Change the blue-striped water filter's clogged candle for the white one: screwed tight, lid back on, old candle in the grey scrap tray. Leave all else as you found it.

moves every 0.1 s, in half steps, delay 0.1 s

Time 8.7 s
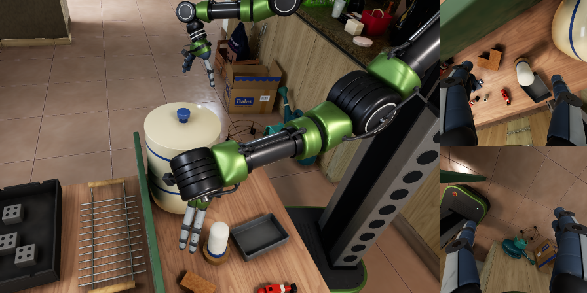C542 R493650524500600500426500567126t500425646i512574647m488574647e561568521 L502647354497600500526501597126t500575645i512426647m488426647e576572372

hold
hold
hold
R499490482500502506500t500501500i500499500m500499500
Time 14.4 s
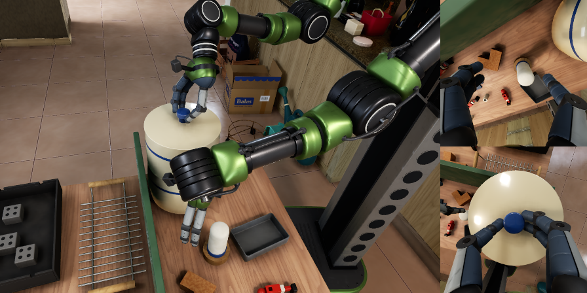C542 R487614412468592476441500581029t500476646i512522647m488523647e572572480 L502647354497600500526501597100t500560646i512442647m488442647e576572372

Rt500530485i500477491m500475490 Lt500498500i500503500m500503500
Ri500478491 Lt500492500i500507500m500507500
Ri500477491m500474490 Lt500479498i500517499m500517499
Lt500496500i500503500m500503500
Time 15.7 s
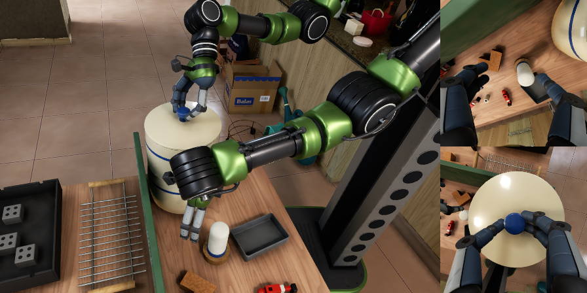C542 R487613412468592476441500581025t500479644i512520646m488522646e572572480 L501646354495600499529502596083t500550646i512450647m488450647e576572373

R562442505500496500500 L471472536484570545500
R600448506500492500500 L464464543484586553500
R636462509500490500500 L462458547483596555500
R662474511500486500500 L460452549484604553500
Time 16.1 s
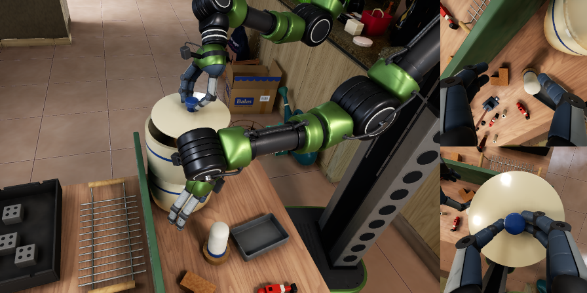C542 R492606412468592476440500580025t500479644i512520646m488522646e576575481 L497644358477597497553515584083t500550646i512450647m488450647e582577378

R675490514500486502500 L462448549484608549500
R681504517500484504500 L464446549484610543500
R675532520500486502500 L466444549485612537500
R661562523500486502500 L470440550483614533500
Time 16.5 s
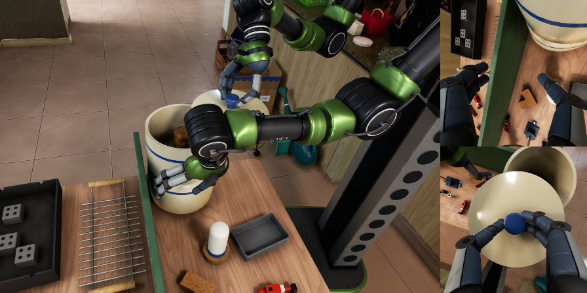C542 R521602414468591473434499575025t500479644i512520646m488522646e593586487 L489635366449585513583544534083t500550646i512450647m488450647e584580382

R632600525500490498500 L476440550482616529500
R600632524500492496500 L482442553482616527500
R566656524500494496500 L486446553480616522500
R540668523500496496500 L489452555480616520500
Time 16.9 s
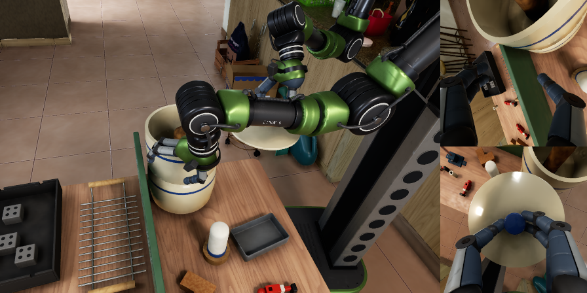C542 R544616417470591471430499571025t500479644i512520646m488522646e612593498 L484625374452579537577559475083t500550646i512450647m488450647e580577383

R522674522 L491456555478616518500
R510676521 L495460556476616518500
R506674519 L499464558476616518500
R503668514 L503468560477616516500
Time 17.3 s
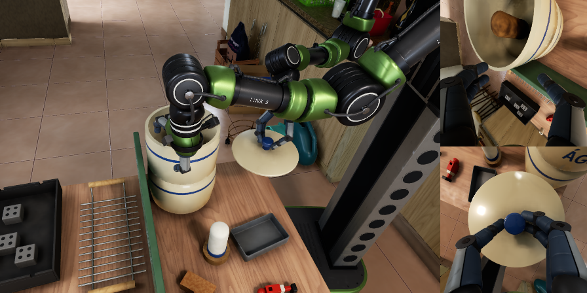C542 R549644421472592471428500570025t500479644i512520646m488522646e620594504 L482618383473580553537559429083t500550646i512450647m488450647e574574385

R503654510 L507474561477616516500
R502636506 L507478561475616514500
R502608504 L509486563477616514500
R502578502 L511492563477616512500
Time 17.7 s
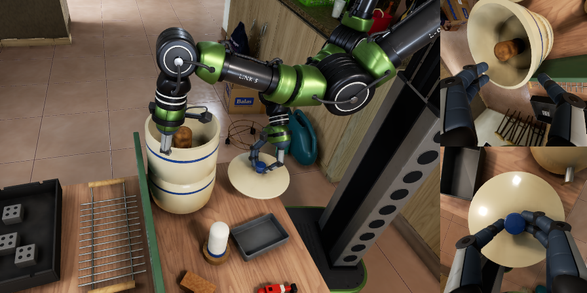C542 R549668422472592471428500570025t500479644i512520646m488522646e617594502 L482614392498586552486551415083t500550646i512450647m488450647e571572391

R502552502 L513498563477616512500
R502538502t500527488m500474489 L513502563477616512500
R504524502 L513506561479612510500
L514506555481602510500
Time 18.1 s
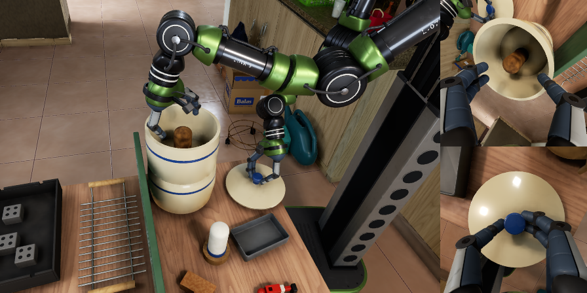C542 R549682422472592471428500570025t500479644i512520646m488522646e613593499 L484614401521592533432538437083t500550646i512450647m488450647e570571397

L512506545483584509500
L509506533487562507500
R502502500 L506504521492538503500
R502502500 L503502510496520502500
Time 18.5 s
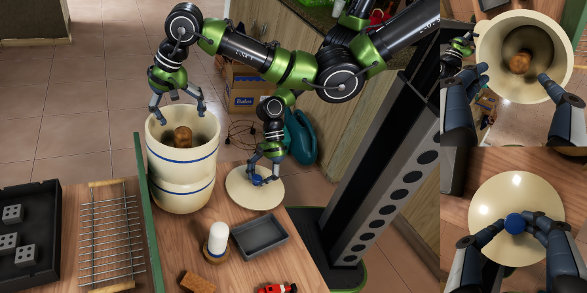C542 R549684423472591471428500570025t500479644i512520646m488522646e613593498 L486615410528596506406528483083t500550646i512450647m488450647e572573403

hold
hold
hold
Rt500521492i500482494m500480493
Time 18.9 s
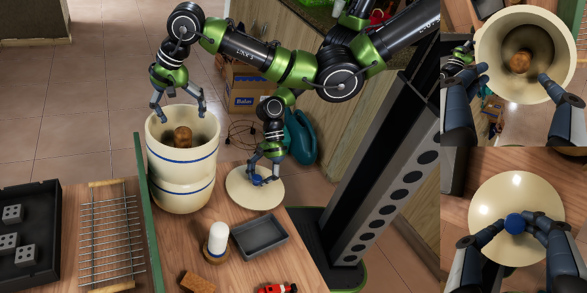C542 R549684422472591471428500570025t500479644i512520646m488521646e613593498 L486616411527596502404528491083t500550646i512450647m488450647e572573404

R502496500t500507498i500494498m500493498
R506482502t500499500i500501500m500501500
R507462507t500498500i500502500m500502500
R507430511502498502500t500498500i500503500m500503500
R503402514503494508500t500497500i500504500m500503500 L504496500
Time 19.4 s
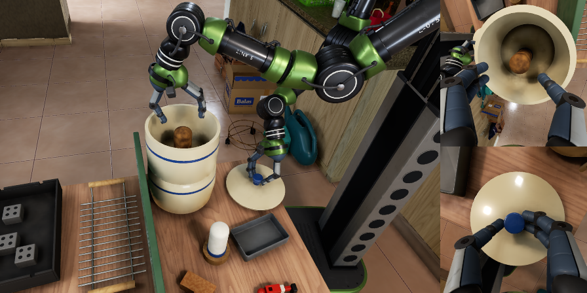C542 R550681423472592471428500570029t500476644i512522646m488524647e614593499 L486616411528596502404528491083t500550646i512450647m488450647e572573404

R487382517508478527500t500487501i500513501m500512500
R464370517514462545500t500479501i500521500m500520500
R442360519521444564500t500473501i500527500m500526500
R426356520526436576500t500478500i500523500m500522500
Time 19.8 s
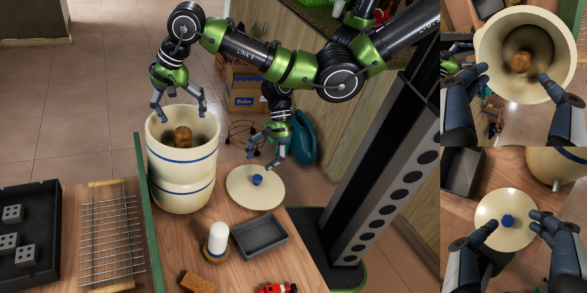C542 R546662426462588471421485559059t500461645i512537647m488538647e620594504 L486615411527596502404528491083t500550646i512450647m488450647e572573404

R416358519529432581500
R410364519533430583500t500494500
R408380521537430583500
R408400521540430580500
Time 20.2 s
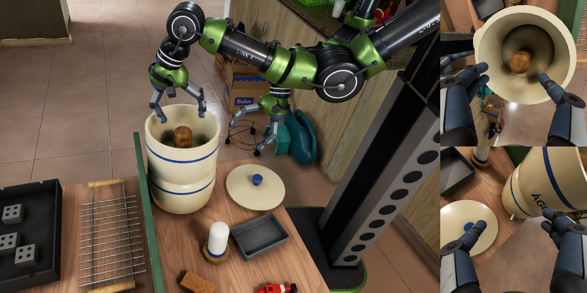C542 R532639428438569463422442522094t500444645i512555647m488555647e622594506 L486615411528596502404528491083t500550646i512450647m488450647e572573404

R412434519538434569500
R422466518537440557500
R439492515533452541500
R457502511524466528500
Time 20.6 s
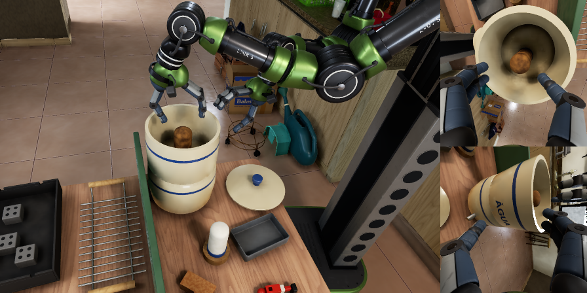C542 R517628431430552451449416482095t500443646i512556647m488556647e619594504 L486615411527596502404528491083t500550646i512450647m488450647e572573404

R477502506515482515500
hold
R502500500502498502500
hold
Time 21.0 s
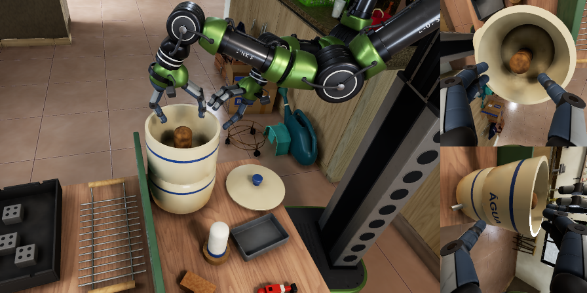C542 R513629432431550447460414469095t500443646i512556647m488556647e617594503 L486615411527596502404528491083t500550646i512450647m488450647e572573404

hold
hold
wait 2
R500498498
hold
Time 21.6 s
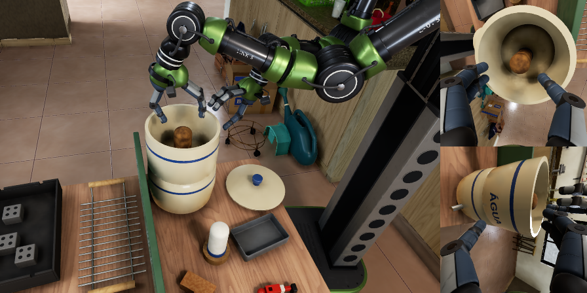C542 R513629432431550447460414469095t500443646i512556647m488556647e617594503 L486615411528596502404528491083t500550646i512450647m488450647e572573404

hold
hold
R504512504 L502516500502502500500t500497500i500504500m500504500
R503524506 L504536502t500496500
R505534508 L504564502502504500500t500492500i500506500m500506500
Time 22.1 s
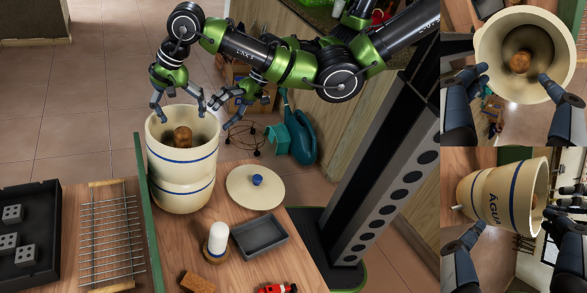C542 R513629431431550447460413470095t500443646i512556647m488556647e617594503 L486616411527596502404527491082t500550646i512451647m488451647e572573404

R503534506 L504582502500504500500t500498500i500502500m500502500
R504532504500498500500 L504592502500504500500t500496500i500505500m500505500
R502528502 L504592500500504500500t500496500i500505500m500505500
R504528502 L502580500t500499500i500501500m500501500
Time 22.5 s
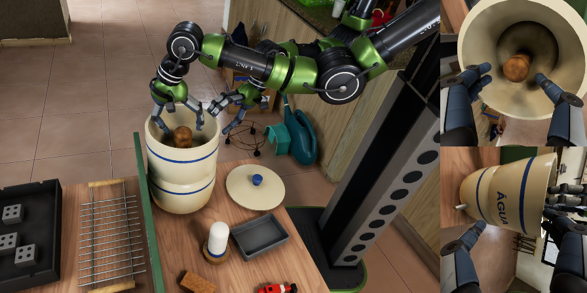C542 R513634432431550447460413470095t500443646i512556647m488556647e617594503 L486626412528596502404528493073t500545646i512455647m488455647e574574404

R502528500 L502562500t500485498i500511499m500511499
R502524500i500494501m500494501 L500536500t500499500i500501500m500501500
Ri500490502m500490502 Lt500489498i500509499m500509499
Ri500487503m500487503 Lt500506500i500497500m500497500
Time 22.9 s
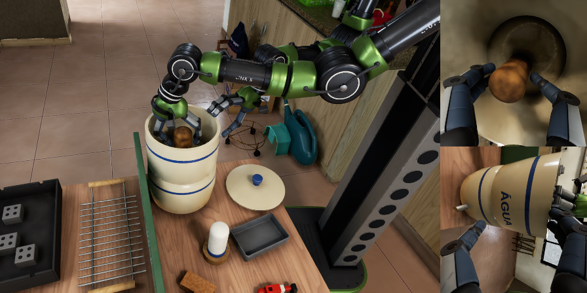C542 R513637433431548446462412470105t500443646i512565645m488565645e618594504 L487639412528596502404528494055t500535645i512463646m488463646e573574404

Ri500484503m500484503
Ri500482503m500482503
Ri500480503m500480503
Ri500479503m500479503
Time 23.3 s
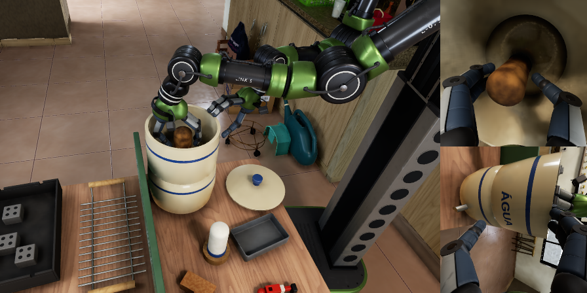C542 R513637433431547446463412471105t500443646i512566645m488566644e618594504 L486639412528596502404528494061t500540645i512461646m488461646e573574404

Ri500477503m500477503
R502516500i500476503m500476503 L498502498
Ri500475503m500476503
Ri500475503m500475503
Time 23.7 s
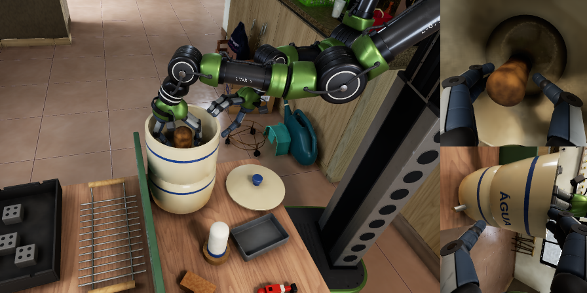C542 R513637432430547446463412471102t500443646i512563645m488563645e618594504 L486640412528596502404528494064t500541645i512460646m488460646e573574404

Ri500474502m500474502
Ri500474502m500474502
Ri500473502m500473502
Ri500473501m500473502
Ri500472501m500472501 Lt500492500i500508500m500508500
Ri500472501m500472501 Lt500488500i500512500m500512500
Ri500472501m500472501 Lt500488500i500512500m500512500
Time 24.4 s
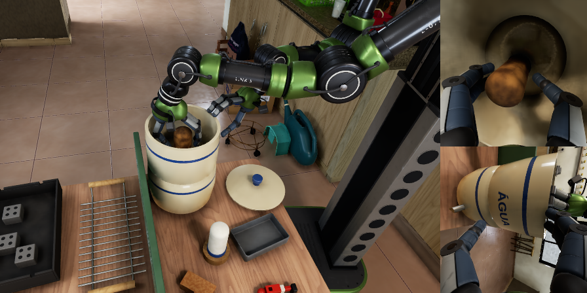C542 R513636432430546445464411472099t500443646i512559646m488559646e618594504 L486640412528596502404528494063t500541645i512460646m488460646e573574403

Ri500472501m500472501 Lt500488500i500512500m500512500
Ri500471501m500471501 Lt500495499i500504499m500503499
Lt500483494i500514496m500513496
Rm500471501 Lt500471488i500523492m500522492
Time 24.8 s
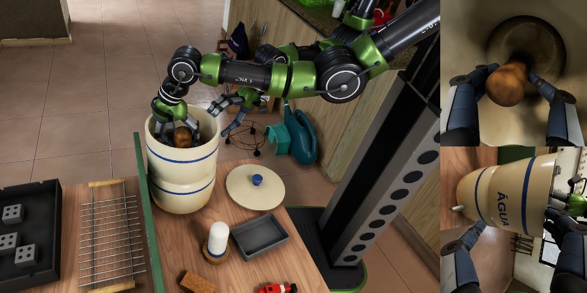C542 R513636432430546445464411472098t500443646i512558646m488558646e618594504 L486640412528596502404528494045t500532646i512469647m488470647e573574403

Ri500471500m500471500 Lt500468487i500525492m500525492
Ri500470500m500470500 L500504500500498500500t500468487i500527491m500526492
L500514500500492500500
L500518498500482500500
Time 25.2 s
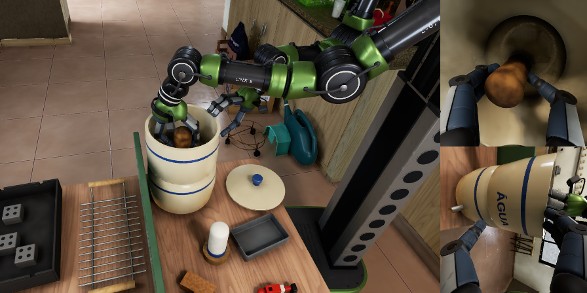C542 R512635432430546445464411472097t500443646i512557646m488557646e618594504 L486640412528596502404528494043t500530644i512470646m488470646e573574403

L500518498500468500500
L500518496500452500500
Ri500470500m500470500 L502516496500434498500
L504516494500414498500t500471489m500528492
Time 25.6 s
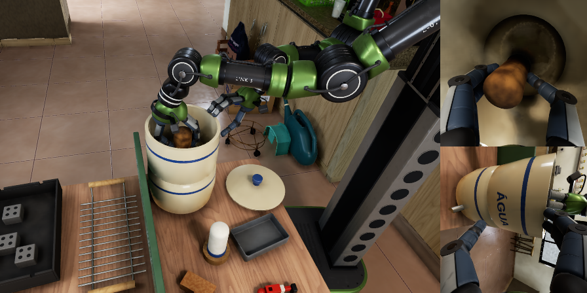C542 R513635432430546445464411472096t500443646i512557646m488557646e618594504 L486640411526596506406527481042t500528644i512469646m488469646e573573403

L504516494500396498500
L506514495498380498500
L508512497498366498500
L508510497498356498500
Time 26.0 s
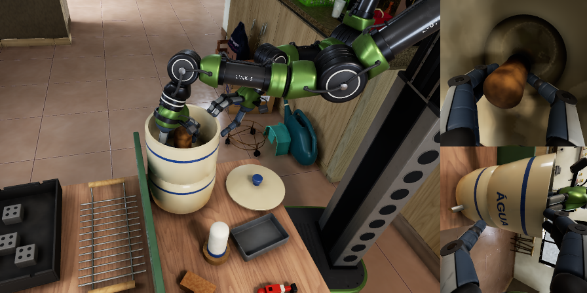C542 R513635432430546445464411472096t500443646i512556646m488556646e618594504 L486640411520596520428528437042t500529644i512469646m488469646e572573403

L510506499498352498500
L510504501498352498500
Rm500470500 L510500503498352498500
L508498503500352498500
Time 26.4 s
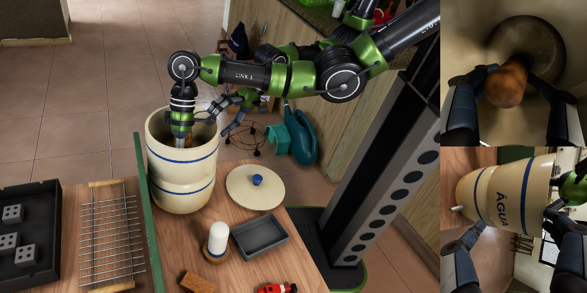C542 R512635432430546445464411472096t500443646i512556646m488556646e618594504 L487640411497596528506528404042t500529644i512469646m488470646e573573404

L508496505500352498500
L507496507500352498500
Ri500470500 L505496506500352498500
L503496508500352498500
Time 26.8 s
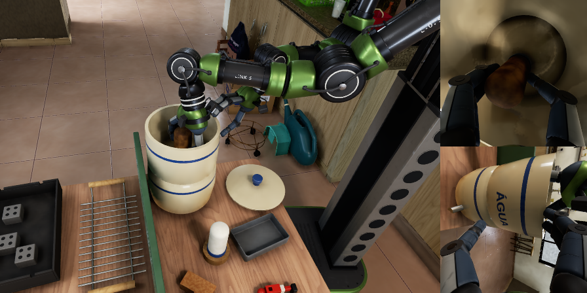C542 R512635432430546445464411472096t500443646i512556646m488556646e618594504 L488640411477596517575528440042t500530644i512470646m488470646e572573404

L503496508502352498500
L501496508502352498500
Rm500470500 L499498508502354500500
L497498508500354500500
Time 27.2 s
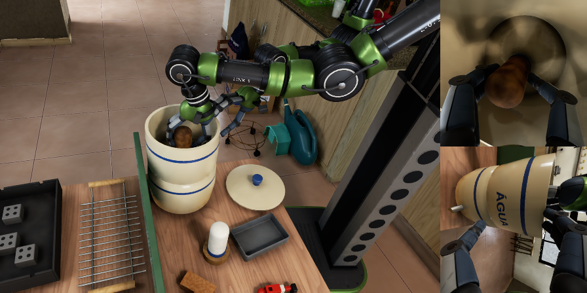C542 R512635432430546445464411472096t500443646i512556646m488556646e618594504 L488640412472596495595528515042t500530644i512470646m488470646e572573404

L495498508500352500500
L496498506502352500500
L494498505502352500500
Ri500470499m500470500 L494498503502352500500
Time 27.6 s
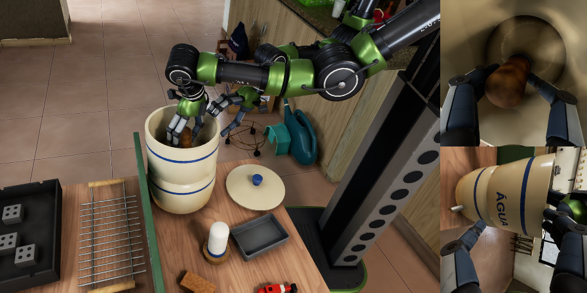C542 R512635432430546445464411472096t500443646i512556647m488556646e618594504 L488640412485596476553528580042t500530644i512470646m488470646e571572404

L492498501500352500500
L492498499500354502500
L492498499500354502500
L492498497500354502500
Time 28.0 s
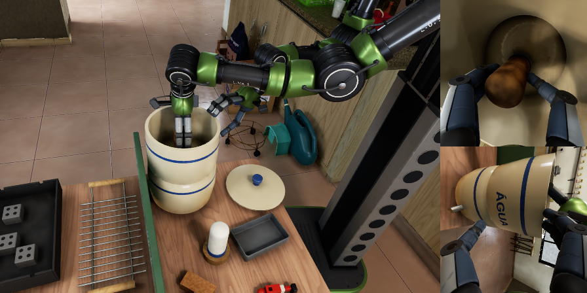C542 R512635432430546445464411472095t500443646i512556646m488556647e618594504 L487640412508596473477528593042t500530644i512470646m488470646e572573403

L494498496500354500500
L494498496500366500500
L496498496500388502500
L496498496498420502500
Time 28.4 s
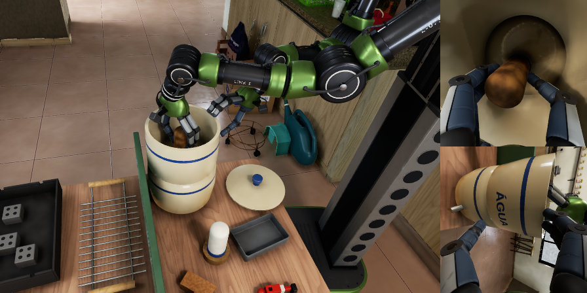C542 R512635432430546445464411472095t500443646i512556646m488556647e618594504 L486640412525596487417528549042t500530644i512470646m488470646e572573403

Ri500471500 L498498498498454500500
hold
hold
L498498500500500500500
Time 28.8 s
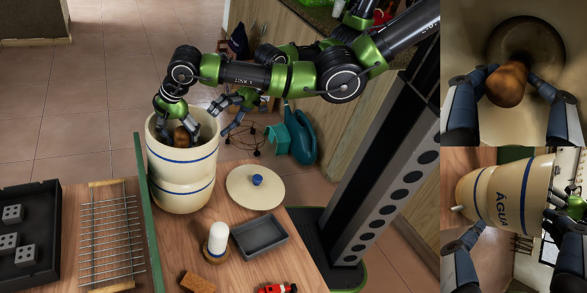C542 R512635432430546445464411472095t500443646i512556646m488556647e618594504 L486640412527596494407528524042t500530644i512470646m488470646e573574403

Rm500471500
L500498500t500477493i500521494m500520494
Lt500492499i500507499m500507499
L502498500500504500500t500501500i500499500m500499500
L502498500500508500500t500502500i500498500m500498500
L502500500500520498500t500503500i500497500m500497500
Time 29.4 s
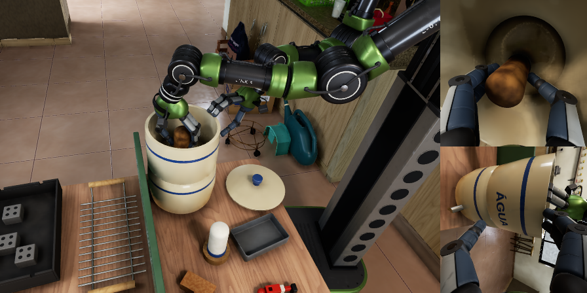C542 R512635432430546445464411472095t500443646i512556646m488556647e618594504 L486639412526596494407527524044t500531645i512469647m488470647e573574403

L504500500500548498500t500503500i500496500m500496500
L504500502500582498500t500508500i500493500m500492500
L506502504500612500500
L506502504500632500500t500505501
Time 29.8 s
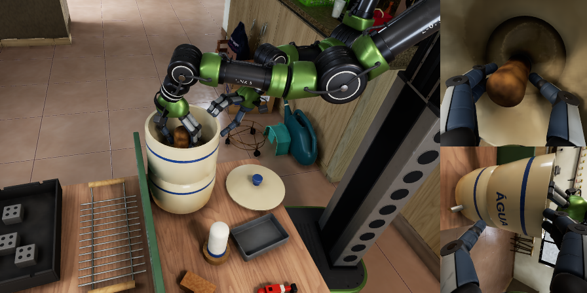C542 R512635432430545445464411472095t500443646i512556646m488556647e618594504 L487639412525596488415528544054t500536645i512464647m488465647e573574403

L506502504500642500500m500498500
L506502502502646500500
Ri500472500 L506500502502646500500
L506500500502646500500
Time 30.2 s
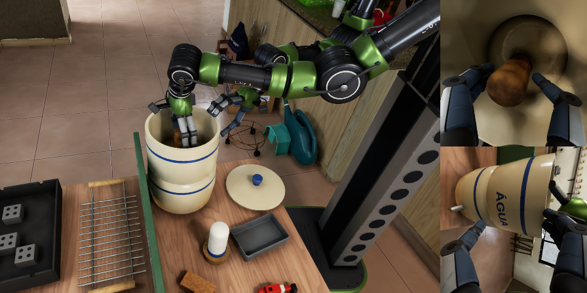C542 R512635432430545445464411472095t500443646i512556646m488556647e618594504 L487639412510596473469529591063t500541646i512461647m488460647e573574403

L504500500502646500500
Rm500472500 L504500498502646500500
L504500496500646498500
L504500496500646498500
